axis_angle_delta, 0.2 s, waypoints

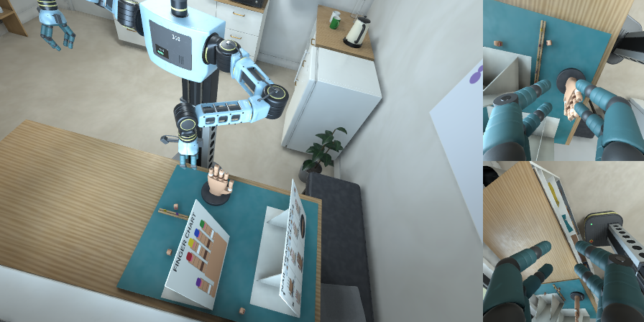R 282 -440 410, 17 12 -98, -98 15 -16, 31, tips 19 -24 131, 19 24 131, -19 23 131, -19 -24 131. L 421 300 297, -2 5 -100, -89 -46 -1, 32, tips 19 24 131, 19 -24 131, -19 -24 131, -19 24 131. Base. Camera 878 623 1051, -59 -17 -79, -45 88 15

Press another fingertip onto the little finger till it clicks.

right position: 0.2 -0.1 -0.1; rotation: 0.78 0.62 0.01 0.1; gripper: 3.2; thumb: 0.0 -0.1 0.0; index: 0.0 0.0 0.0; middle: 0.0 0.0 0.0; ring: 0.0 0.0 0.0
left position: 4.6 -0.9 -6.6; rotation: 0.98 0.14 0.16 12.4; index: 0.0 0.0 0.0; ring: 0.0 0.0 0.0
base: 0.0 0.0 0.0
